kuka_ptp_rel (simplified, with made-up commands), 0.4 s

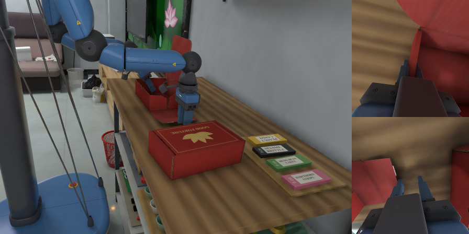R joints 11 12 77 0 -90 -13, 498 -298 24, 0 1 -100, 4 -100 -1, 40. L joints -19 -6 93 -13 -58 26, 490 118 24, 52 2 -86, 5 -100 0, 14. Torso joints 751. Base. Camera 128 -1120 431, 35 85 -39, 94 -35 7

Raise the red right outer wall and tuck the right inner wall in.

R: PTP_REL {A1 -1.11, A2 -0.14, A3 -0.35, A4 0.00, A5 0.48, A6 1.10}
L: PTP_REL {A1 0.00, A2 0.03, A3 -0.20, A4 -0.01, A5 0.14, A6 0.04}
L: GRIP(10.4)
